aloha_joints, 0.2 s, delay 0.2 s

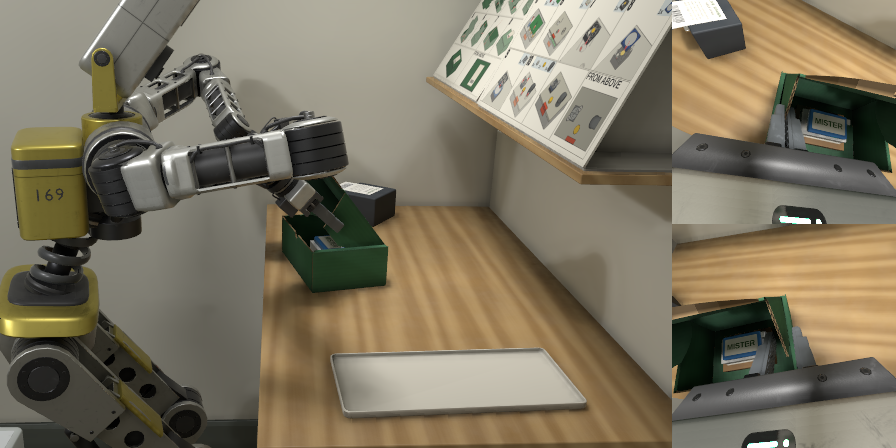R joints 107 30 -105 132 -131 87 108, 434 -72 921, 74 1 -67, 1 -100 -1, 24. L joints 113 44 -113 139 -134 80 104, 435 142 922, 75 1 -67, 2 -100 1, 2. Torso joints 307. Base. Camera 8 -1334 1356, 31 90 -31, 95 -31 3
[1.969, 0.775, -1.977, 2.423, -2.331, 1.393, 1.817, 0.02, 1.860, 0.518, -1.839, 2.308, -2.285, 1.512, 1.878, 0.22, 0.307, 0.000, 0.000, 0.000]

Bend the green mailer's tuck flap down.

[1.967, 0.778, -1.976, 2.422, -2.330, 1.389, 1.818, 0.00, 1.898, 0.628, -1.728, 2.360, -2.089, 1.460, 1.802, 0.22, 0.307, 0.000, 0.000, 0.000]
